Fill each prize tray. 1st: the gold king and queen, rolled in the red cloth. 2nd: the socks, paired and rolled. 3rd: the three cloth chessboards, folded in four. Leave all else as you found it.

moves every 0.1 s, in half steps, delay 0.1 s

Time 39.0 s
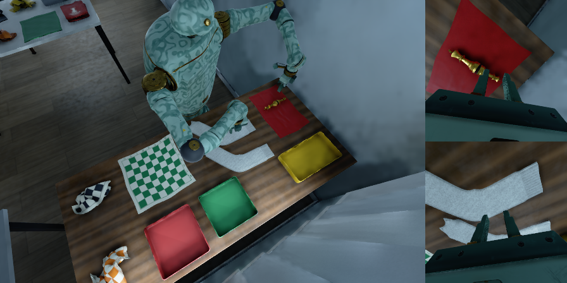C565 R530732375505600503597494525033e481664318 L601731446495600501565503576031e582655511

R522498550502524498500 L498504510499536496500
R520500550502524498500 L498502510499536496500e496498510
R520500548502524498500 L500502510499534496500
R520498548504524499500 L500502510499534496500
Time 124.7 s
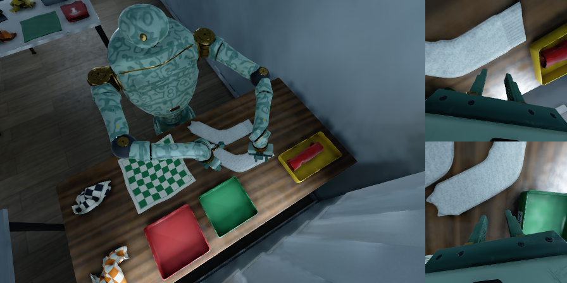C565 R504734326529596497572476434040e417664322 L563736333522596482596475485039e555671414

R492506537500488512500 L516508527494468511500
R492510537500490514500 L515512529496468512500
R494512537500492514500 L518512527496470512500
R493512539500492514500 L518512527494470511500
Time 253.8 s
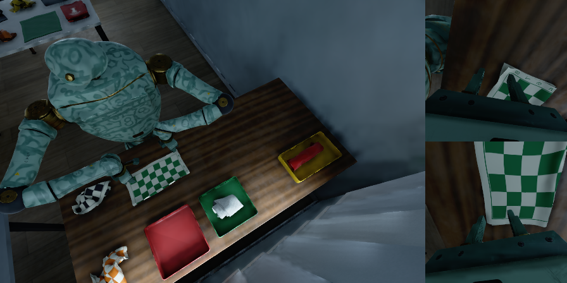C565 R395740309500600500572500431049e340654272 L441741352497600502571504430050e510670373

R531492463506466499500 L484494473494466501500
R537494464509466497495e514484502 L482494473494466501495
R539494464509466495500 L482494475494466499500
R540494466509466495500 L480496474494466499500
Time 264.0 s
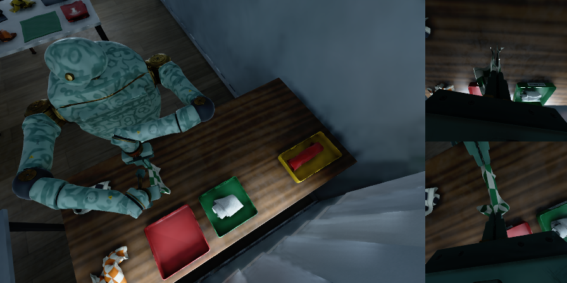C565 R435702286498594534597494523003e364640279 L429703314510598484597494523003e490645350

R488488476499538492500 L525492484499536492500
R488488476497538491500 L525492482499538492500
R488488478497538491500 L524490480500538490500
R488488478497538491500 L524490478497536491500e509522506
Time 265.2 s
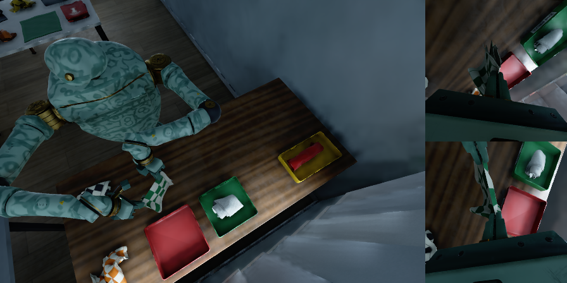C565 R429697272540591510582470451003e335638275 L444697297514593467582470451003e496658354

R493492481488532488500 L523494461488532488500
R495490481488532490500 L521494461488532488500
R497492483489532492500 L523494461486532487500
R497492483487534492500 L523494459486532489500e504546511
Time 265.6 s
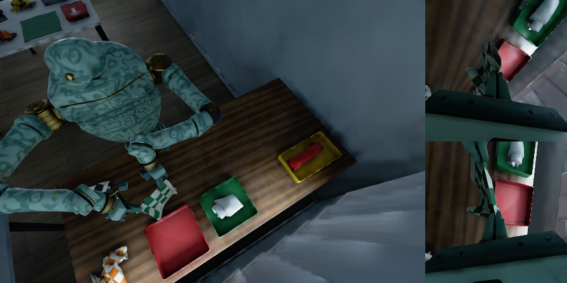C565 R428695268548588492565459437003e330636276 L448696289513589456565459436003e497664356

R497492483487532492500 L521494459485532491500
R499492484487530492500 L521494459485530491500
R503494480487528494500 L522494455485526491500
R514498468485516493500 L524498453486516489500
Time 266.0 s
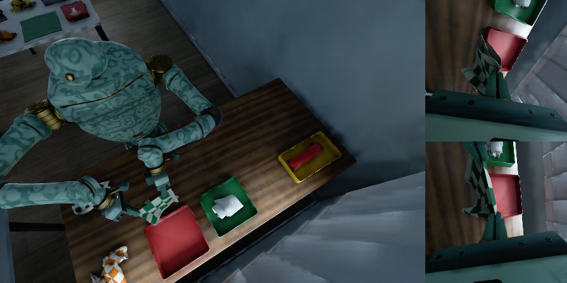C565 R428694264549583475549450429003e330635276 L452695281507584447549450428003e498671357

R524502455485506491500e517502497 L529502450484506489500
R527502450485502491500 L531504448483500491500
R527502450485500491500 L531504448483500491500
R527502450485500491500 L531504450486500489500
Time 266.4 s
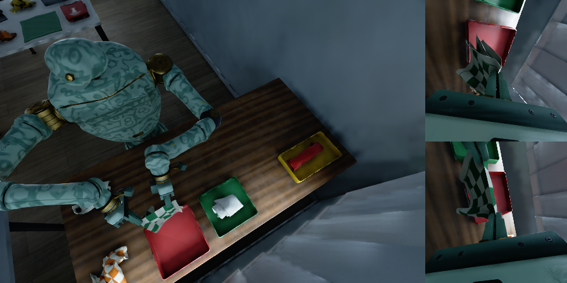C565 R433694254552576462540439432003e334636276 L458695269508577436540439432003e496676357

R527502450485500491500 L531504450486500489500
R527502450485500491500 L531502450483498491500
R527502450485500491500 L531502450483498491500
R527502450485500491500 L531504450486500489500
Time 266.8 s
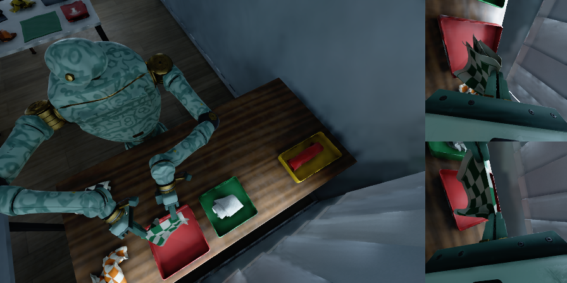C565 R440695243557569454536430439003e339640274 L464695258513569429536430439003e494678355

R524502451487500492500 L530504454486500489500
R515502470491500494500 L519504471
hold
R498498500
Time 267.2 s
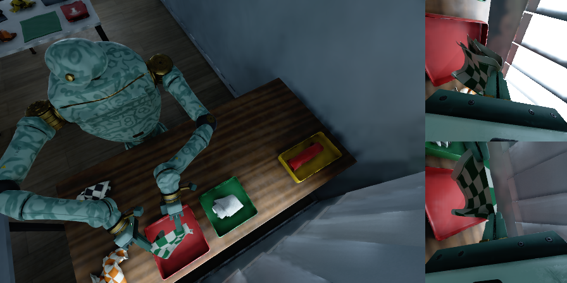C565 R444695235560562450532424444003e341644274 L469696250516563424532424444002e492679354

hold
hold
hold
L502498502
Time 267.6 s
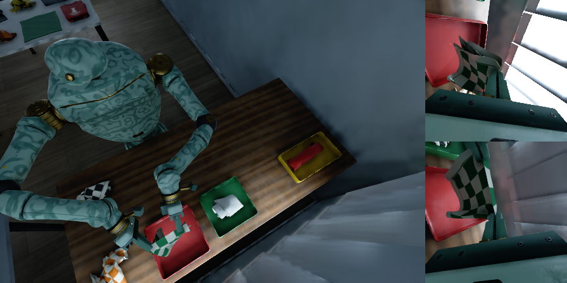C565 R444695235560562449532423444003e341644274 L469696250516563424532424444002e492679354

hold
hold
hold
hold
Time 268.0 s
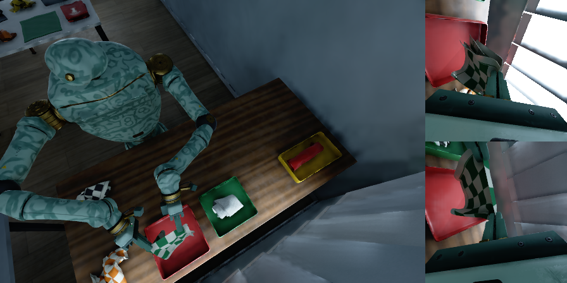C565 R444695235560562449532423444003e341644274 L469696250516563424532424444002e492679354

hold
hold
hold
hold
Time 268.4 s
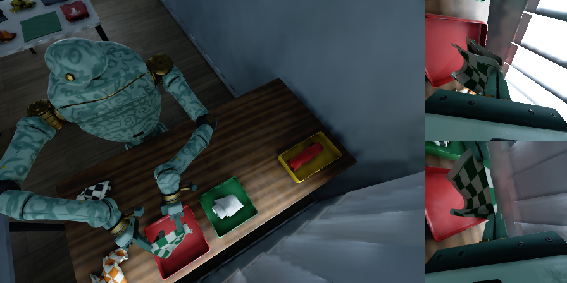C565 R444695235560562449532423444003e341644274 L469696250516563424532424444002e492679354

hold
hold
hold
hold
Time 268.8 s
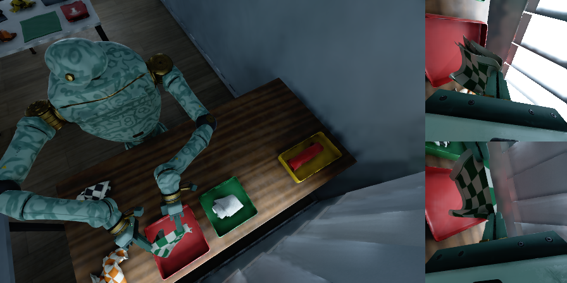C565 R444695235560562449532423444003e341644274 L469696250516563424532424444002e492679354

hold
hold
hold
hold
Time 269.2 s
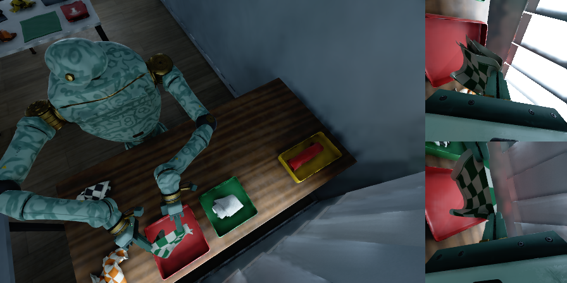C565 R444695235560562449532423444003e341644274 L469696250516563424532424444002e492679354

hold
hold
hold
hold
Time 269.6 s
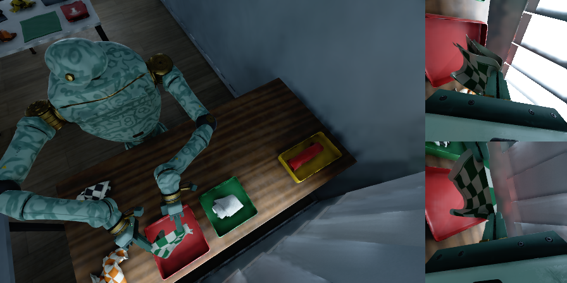C565 R444695235560562449532423444003e341644274 L469696250516563424532424444002e492679354

hold
hold
hold
hold
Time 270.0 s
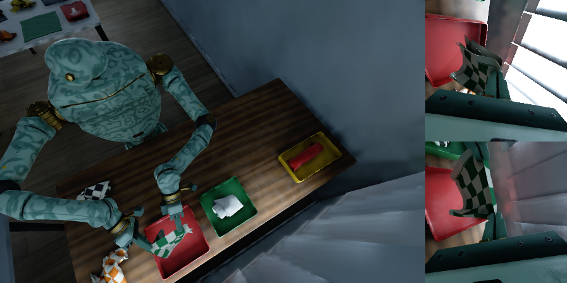C565 R444695235560562449532423444003e341644274 L469696250516563424532424444002e492679354

hold
hold
hold
hold
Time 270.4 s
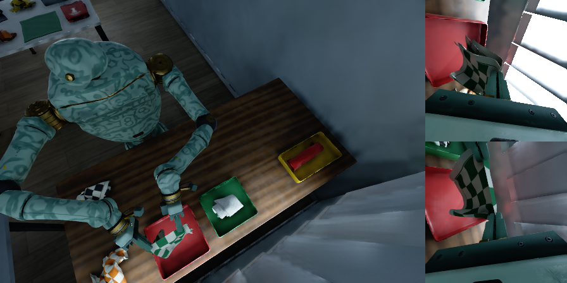C565 R444695235560562449532423444003e341644274 L469696250516563424532424444002e492679354

hold
hold
hold
hold
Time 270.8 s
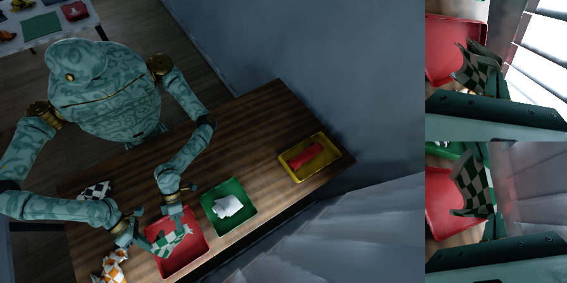C565 R444695235560562449532423444003e341644274 L469696250516563424532424444002e492679354

R489498514505500505500 L493500515506500503500
R483500528511500508500 L485500530511500506500
R480500535513500508500 L482500535513498508500
R480500535513502508500e491478505 L482500535513498508500
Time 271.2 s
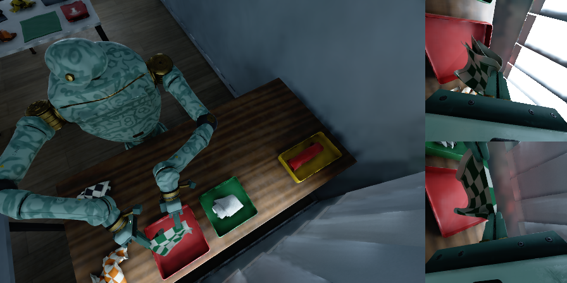C565 R442695239558566452535427441003e340642274 L467696254514566427534427441002e493679355

R480500535515500509500e491478505 L480502535515500507500
R478500535515500509500e489482504 L480502535515500507500
R478502537515500509500 L480502535515500509500
R480500535513500508500 L480502535515500509500
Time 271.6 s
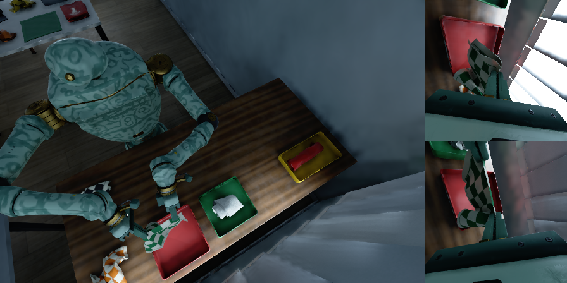C565 R437696247553575460539437433003e337638275 L462697262510575435539437433002e494677356

R482500535513500508500 L482502535515500509500
R480500535515500509500 L482502535515500509500
R480502535515500509500 L480500535513500506500
R480502533513500508500 L480502535513500506500
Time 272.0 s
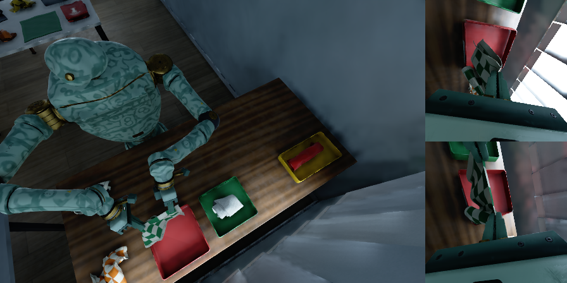C565 R433696255548582468542447427003e336636275 L458697269505582442542446427002e495676356

R481508531513500508500 L482508534515500509500
R483514530515500509500 L485516530517500509500
R483518530515500509500 L485518530515500509500
R483518530515500509500 L485518530515500509500
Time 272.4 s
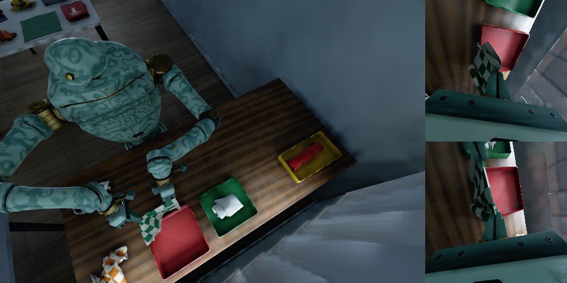C565 R429699261543587477545457422003e335636276 L454700276500587452546457422002e496675357

R483516532515500509500 L485516530515500509500
R485516530513500508500 L485518528515500507500
R488524522513500508500 L488524522513500506500
R491532515511500506500 L491530515511500506500
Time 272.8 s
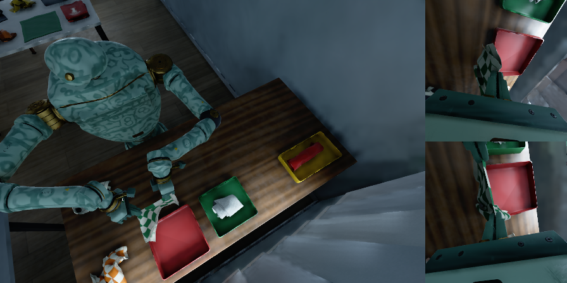C565 R426704267538592486547468418003e335637275 L451705281495592461548468418002e496675357

R497536506509500506500 L497538508509500506500
R500538500506500503500 L500540500505500505500
R506530487 L508530487
R513520474496500497500 L515518474496500497500
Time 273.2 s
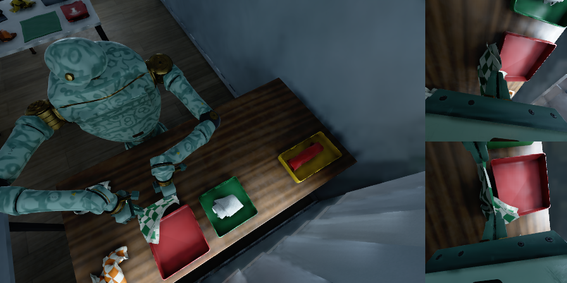C565 R426711267535593491548473417003e336641274 L451712282492593465549473417002e496679358

R518512466492500497500 L520510467493500495500
R520510465492500497500 L522510465493500495500
R520510465492500497500 L522510465493500495500
R520510463493500495500e518508499 L522510465493500495500
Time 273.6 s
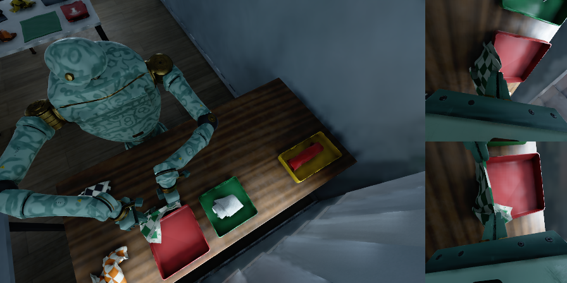C565 R431714259538592486548468418003e340645274 L456716273495592461548468418002e493681356

R518512465491500494500 L520512465491500494500
R517516468489500494500 L520514467489500494500
R517516468489500494500 L519516469487500494500
R517516468489500494500 L519516469489500494500
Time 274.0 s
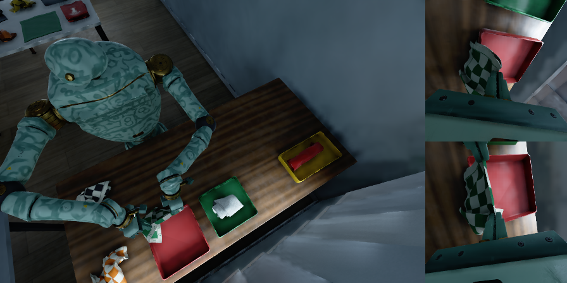C565 R435718251541589480546461421003e344647273 L460719266498589455546461420002e491684355

R517518468489502494500 L519516469489500492500
R516518468489502494500 L519516469489498492500
R517516468489500494500 L519516469489498494500
R517516470491500494500 L519516471489500494500
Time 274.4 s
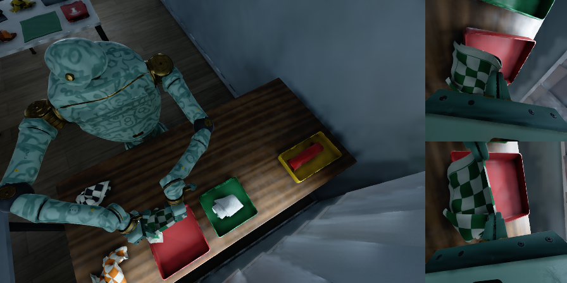C565 R439722244545585474544453424003e347651273 L464723259502586449545453424002e488686354

R509508481493500495500 L513510482
L505502495496500497500
R498496500 L500496500
hold
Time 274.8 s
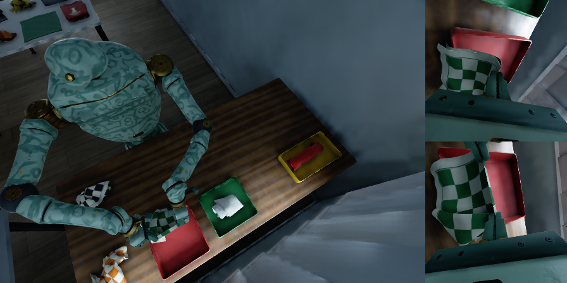C565 R441723242547583471543450425003e348653273 L465725257503584446543450425002e487687354

hold
hold
hold
R492482513504500503500 L493480515504500503500
R485464526507500505500 L485464526508500503500
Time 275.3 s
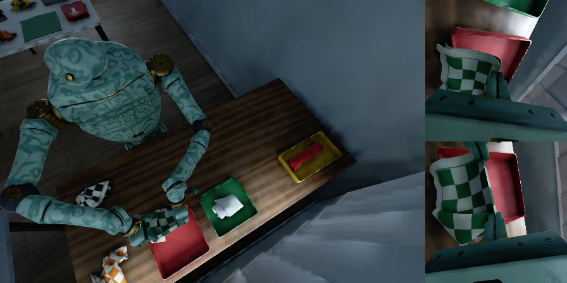C565 R440723242547584472543450425003e347652273 L465724257503584446543450425002e488686354

R483456532509500506500 L483456532508500503500
R481458531509500506500 L483458532509500506500
R483458532509500506500 L484460532509500506500
R483458530509500506500 L483460532509500506500
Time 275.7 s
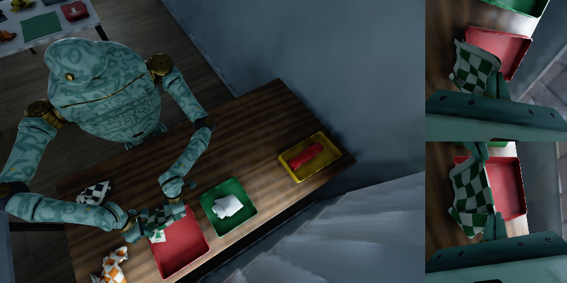C565 R437714249543587477545457422003e344646274 L462715263500587451545456422002e491682355

R481460531509502506500 L483462532509500506500
R480464535509504506500 L483464532512502504500
R479474541509506506500 L482472535512506504500
R478480547509508506500 L483480540511510506500
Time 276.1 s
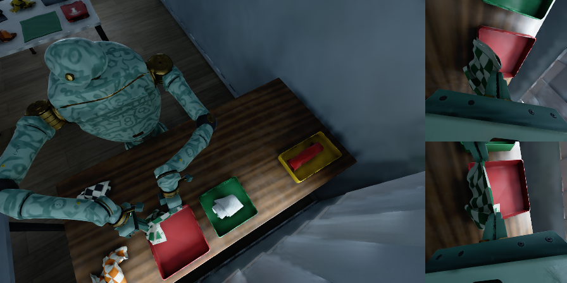C565 R433707254540590481545463419003e341641274 L458709269497590456546462420002e492679355

R477484551511510506500 L483486540511512506500
R478484549511512506500 L483486540510512504500
R478486547512512504500e491478507 L481486539510512504500e509494506
R478484549510510504500 L481484539511512506500
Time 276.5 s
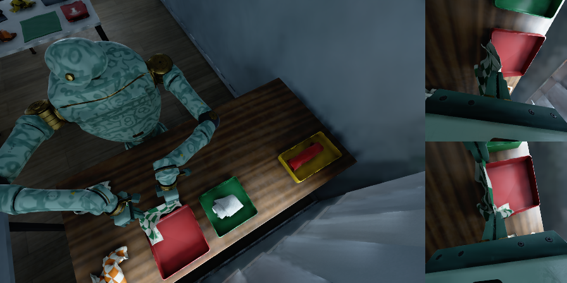C565 R429704265535592485540471413003e338637275 L455705277491593463541470414002e495676356

R478484549509510506500 L484486538511512506500
R480488549511514506500 L484488536512512504500
R484494546510520504500 L487494526510518502500
R487500542508526503500 L493498517508526501500
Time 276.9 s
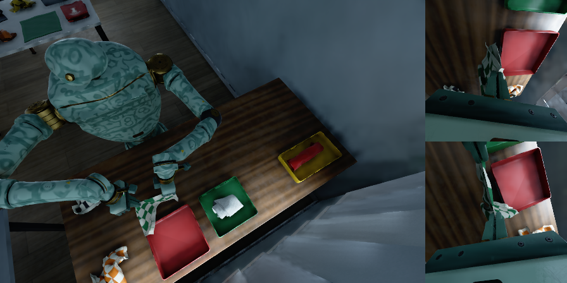C565 R424701275531594489533478408003e336633276 L451702285484595472534478408002e497674358

R489502541508528503500 L496502513506530503500
R491502541506528501500 L496502513506530501500
R491502543506528501500 L494502513506528501500
R491502543508528501500 L492502513506528501500
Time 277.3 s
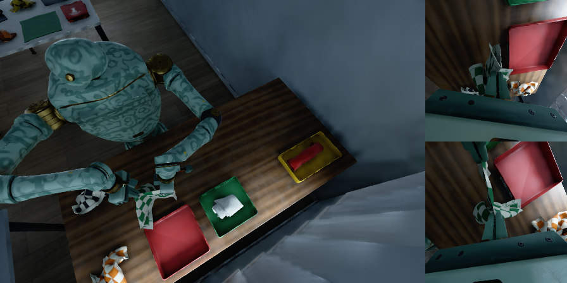C565 R421702285527595488511484402003e338631277 L450703289478596482511484402002e497674357

R491502543508528501500 L493504515506528499500
R493502543506528501500 L493504515506528499500
R495502544506530501500 L492502513506530499500
R495502542508530501500 L490502512506530499500
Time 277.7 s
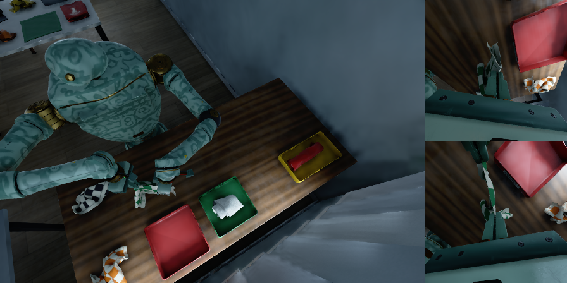C565 R420702294524596487490489401003e341631277 L448704291475596491490489401002e495673356

R495504542508528501500 L487502514506528499500
R495502542506528499500 L487502514507528497500
R498504538506530499500 L490504511507530497500
R500506535506530501500 L489506504504530499500
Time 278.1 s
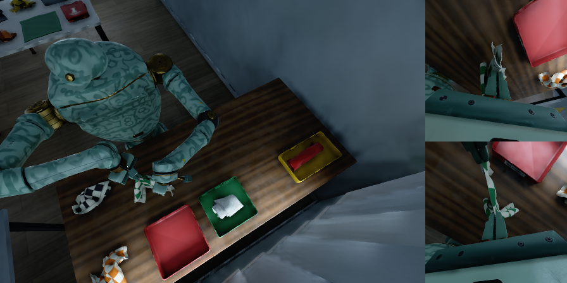C565 R419703302521597487471493404003e344631277 L446704294475597501471493404002e494672354

R503508531504532501500 L490508500502532500500
R503508529502532500500 L490510500502532500500e476510484
R505510529502532500500 L488510500502532498500
R506510527504532501500 L486508500502532498500
